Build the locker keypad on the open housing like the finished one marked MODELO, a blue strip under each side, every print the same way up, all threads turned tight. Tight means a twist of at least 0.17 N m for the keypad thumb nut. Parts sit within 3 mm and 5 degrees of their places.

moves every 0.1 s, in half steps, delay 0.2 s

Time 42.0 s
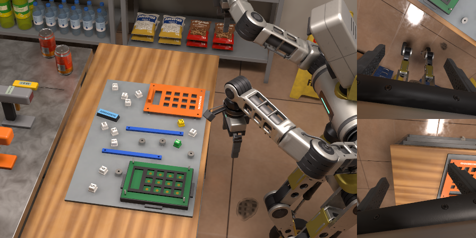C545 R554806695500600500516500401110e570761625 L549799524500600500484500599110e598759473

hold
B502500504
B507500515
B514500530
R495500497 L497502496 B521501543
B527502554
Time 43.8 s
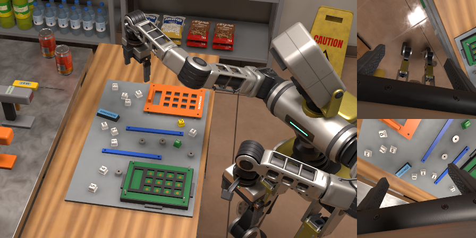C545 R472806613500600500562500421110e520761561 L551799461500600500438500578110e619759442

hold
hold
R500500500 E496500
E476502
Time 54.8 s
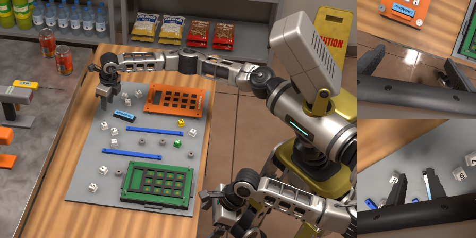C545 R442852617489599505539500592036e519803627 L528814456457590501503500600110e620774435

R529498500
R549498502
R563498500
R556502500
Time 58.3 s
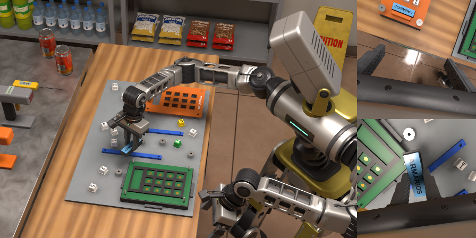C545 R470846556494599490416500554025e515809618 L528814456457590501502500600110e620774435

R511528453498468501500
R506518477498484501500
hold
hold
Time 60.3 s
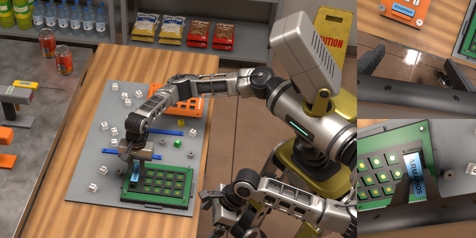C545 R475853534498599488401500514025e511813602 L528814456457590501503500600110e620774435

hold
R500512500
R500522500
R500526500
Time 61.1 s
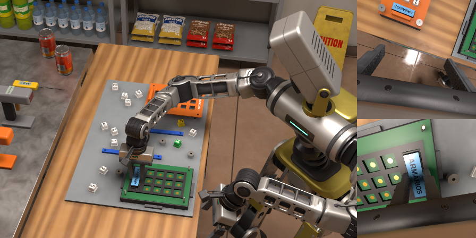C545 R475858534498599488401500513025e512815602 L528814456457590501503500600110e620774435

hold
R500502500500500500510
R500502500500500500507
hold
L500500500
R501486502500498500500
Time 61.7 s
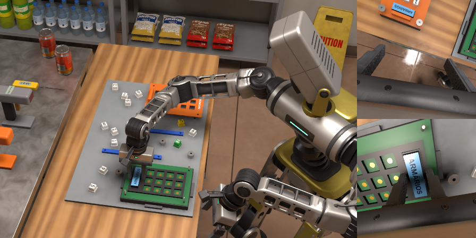C545 R475859534498599488401500513034e512815602 L528814456457590501503500600110e620774435

R501466504500494500500
R502458514502480499500
R505468532504456499500
R507482550504430501500
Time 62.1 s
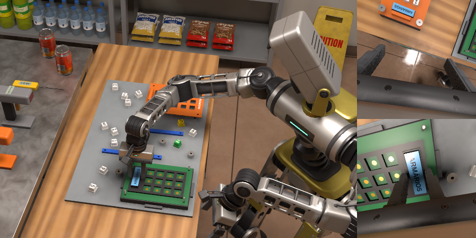C545 R475855535499599488401500511032e511814603 L528814456457590501503500600110e620774435

R509492564507410502500
R511498572507400502497
R510500574507398504500
R510502574506398505500
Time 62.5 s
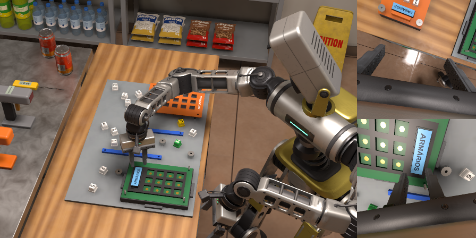C545 R477850545503600493407500463032e512810609 L528814456457590501503500600110e620774435

R508502571504402505500
R506508557504418505500
R505518538503442503500
R502518520501468502500
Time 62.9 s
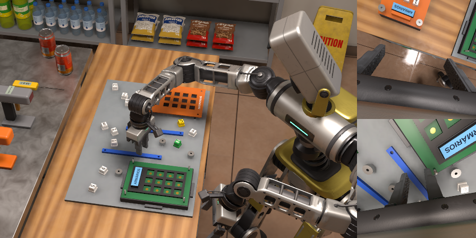C545 R479850561502600499459499409029e516806622 L528814456457590501503500600110e620774435

R500510508500488500500
hold
hold
hold
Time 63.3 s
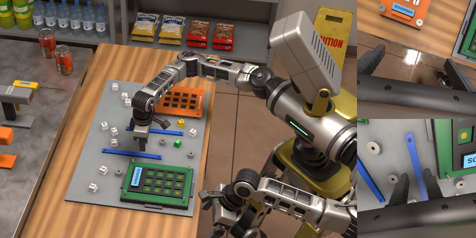C545 R479854567500600500487500401029e519805627 L528814456457590501503500600110e620774435

hold
R500520500
R500542500
R501552502
R501548502
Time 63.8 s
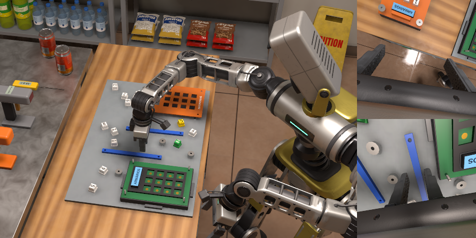C545 R479855567500600500487500401029e519806627 L528814456457590501503500600110e620774435

R500534500
R499518498500500500471
R500508500
hold
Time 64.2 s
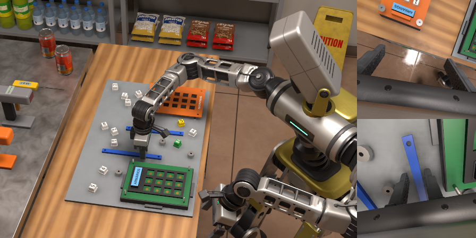C545 R479865567501600500487500401029e519808627 L528814456457590501503500600110e620774435

hold
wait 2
R505476496
R517448489498500501500
R547424467494500502500
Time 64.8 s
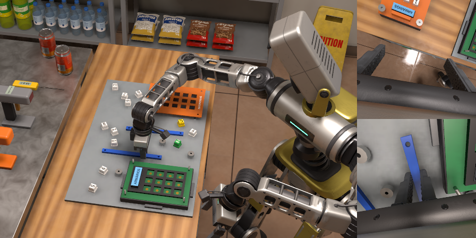C545 R480866567501600500487500401015e519808627 L528814456457590501503500600110e620774435

R574420449492500502500
R594448437490500501500
R599482433489500499500
R578506448491500498500
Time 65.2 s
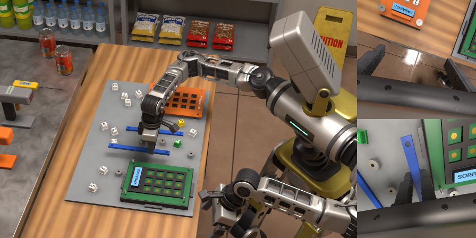C545 R489851560499600497487497401015e519805627 L528814456457590501503500600110e620774435

R550518466
R525514484498500499500
R507506494
hold
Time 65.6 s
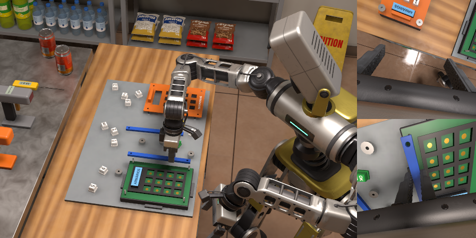C545 R506851549499600491486491401015e518808624 L528814456457590501503500600110e620774435

hold
R500508500
R500516500
R501520502
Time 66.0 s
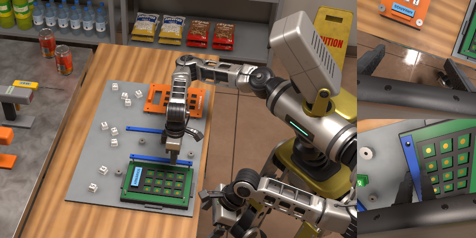C545 R507852548499600490486490401015e518808624 L528814456457590501503500600110e620774435

R501520502
R499518502501500502500
R499520502502500501500
R500518500512500499500
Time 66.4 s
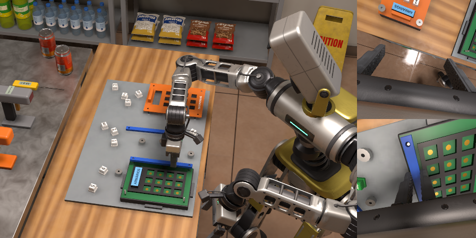C545 R507856548499599490487490401015e518809624 L528814456457590501503500600110e620774435

R500512500520500498500
R499506498514500498500
hold
hold
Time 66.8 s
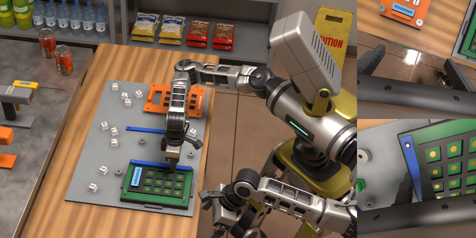C545 R507859548500600498487498401015e517812620 L528814456457590501502500600110e620774435

R500500500501500502510
R500500500501500502507
hold
hold
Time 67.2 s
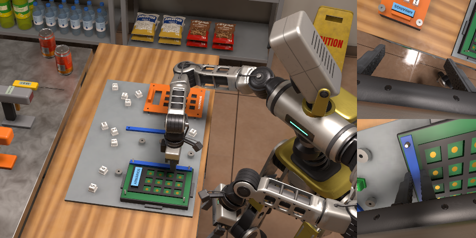C545 R507859548500600500486500401022e516812619 L528814456457590501503500600110e620774435

R500496500
R501482502
R498466509
R495464531499498498500
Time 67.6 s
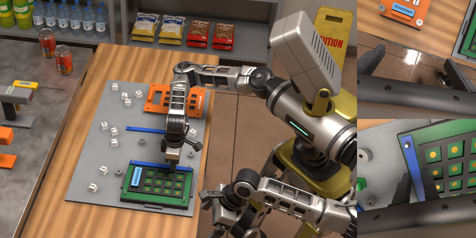C545 R507859548500600500487500401022e516812619 L528814456457590501503500600110e620774435

R490472557
R488486587
R484496607500500500508
R483500618500498500500
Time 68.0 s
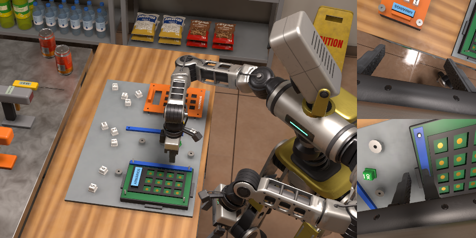C545 R506852555500600500487500401022e518807625 L528814456457590501503500600110e620774435

R483500618
R483498611
R484500601502498499500e563444544
R487508577e546466528
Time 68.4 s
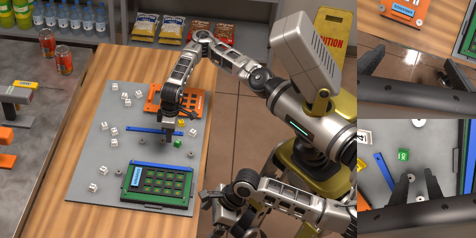C545 R502852580500600500488500401030e533792645 L528814456457590501503500600110e620774435

R493512546e527476515
R496508522e512488507
hold
R500500500
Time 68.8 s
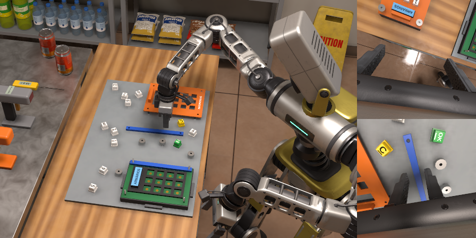C545 R500853597500600500489500401030e544782652 L528814456457590501503500600110e620774435

hold
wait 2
R501500498
R501502498
hold
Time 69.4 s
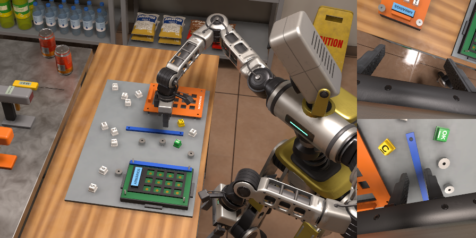C545 R499853598500600500489500401030e544782652 L528814456457590501503500600110e620774435

hold
hold
R500520500
R501542498
R499552498
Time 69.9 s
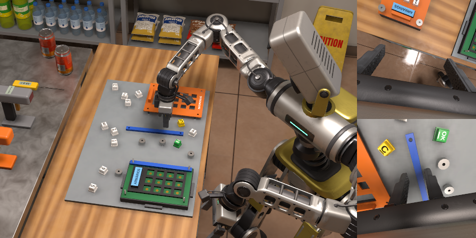C545 R500854597500600500489500401030e544782652 L528814456457590501503500600110e620774435

R500548500
R500532500
R500518500500500500470
hold
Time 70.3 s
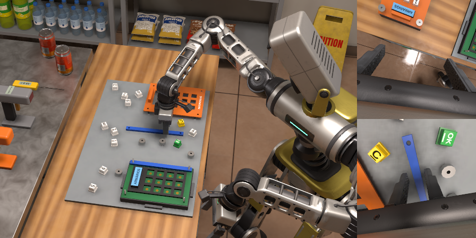C545 R500864597501600500489500401030e541784650 L528814456457590501503500600110e620774435

hold
hold
hold
hold
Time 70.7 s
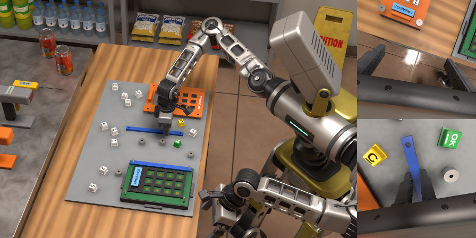C545 R500866597501600500489500401015e540785650 L528814456457590501503500600110e620774435

hold
R500478494
R501452483
R501428456
R503416424502500501500
R503436397504500501500
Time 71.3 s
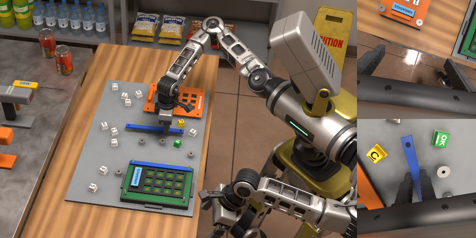C545 R500859594500600500489500401015e541784650 L528814456457590501503500600110e620774435

R504466380506502498500
R504488374e412584395
R504498374504502499500e424564383
R506500373504500501500e436544375
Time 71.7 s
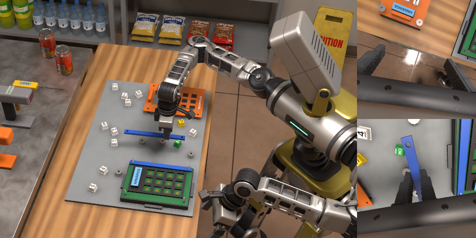C545 R501847571501600503489503401015e527798639 L528814456457590501502500600110e620774435

R506500371504500501500e447516376
R506502373e457486377
R505502375502500499500e468464384
R504506380502500499500e481476380
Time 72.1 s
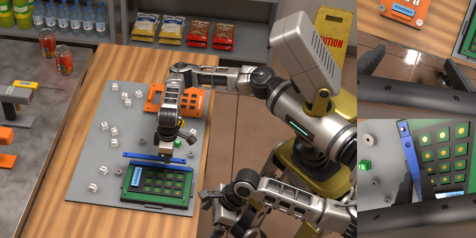C545 R501847543501600507488507401015e512807612 L528814456457590501502500600110e620774435

R505512390502502501500e495494391
R505522419e503506418
R502526449500500500500
R499520477
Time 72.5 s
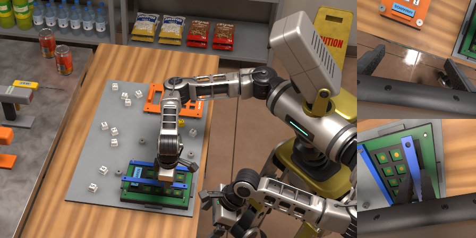C545 R502849517501599510487510401015e508803586 L528814456457590501502500600110e620773435

R500508494
hold
hold
hold
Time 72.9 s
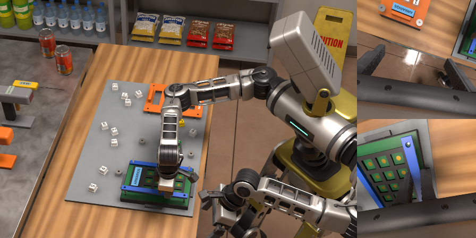C545 R502852513501599510487510401015e508804579 L528814456457590501503500600110e620774435

hold
R500508500
R500516500
R500520500
R499520498
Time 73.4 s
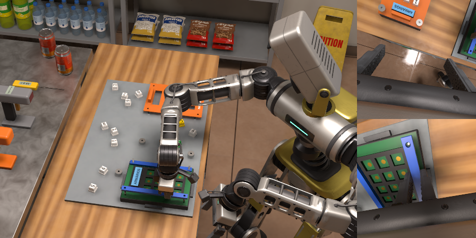C545 R502853513501599510487510401015e508804579 L528814456457590501503500600110e620774435

R499520498
R499520498498500501500
R499516498488500501500
R500510500480500502500
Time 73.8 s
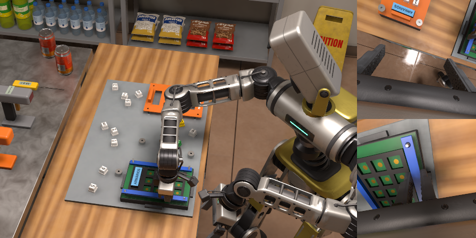C545 R502857513501599510487510401015e509806579 L528814456457590501503500600110e620774435

R500504500484500503500
hold
R500500500
hold
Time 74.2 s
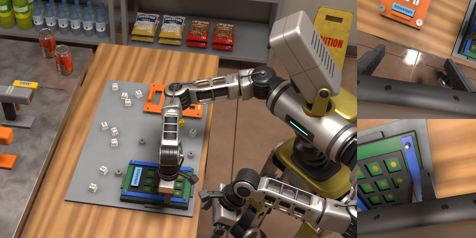C545 R502859513500600500487500401015e509808585 L528814456457590501503500600110e620774435

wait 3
R499502502
hold
R500500500
hold
hold
R500500500500500500510
R500500500500500500507
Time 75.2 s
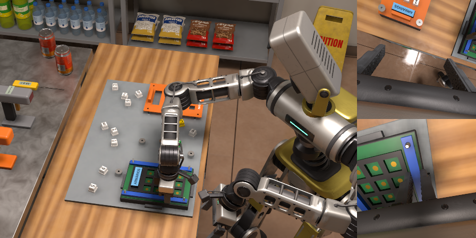C545 R502860513500600500487500401015e509808585 L528814456457590501503500600110e620774435

hold
hold
R498488501500502500500
R495466504500504500500
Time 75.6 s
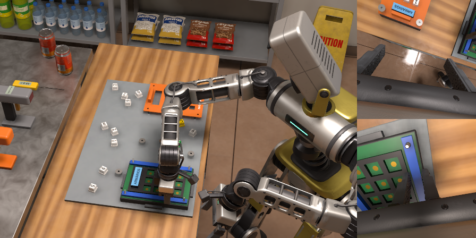C545 R502860513500600500487500401022e509808585 L528814456457590501503500600110e620774435

R481454512499518498500
R457458525499542496500
R430472539499566496500
R411488551499586496500
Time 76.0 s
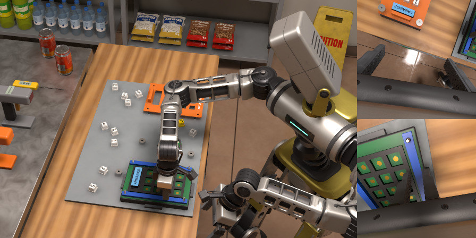C545 R500853515500600500481500402022e508806586 L528814456457590501503500600110e620774435

R400498557496598495512
R397502560494602495500
R395500560495602497500
R394500558496600499500
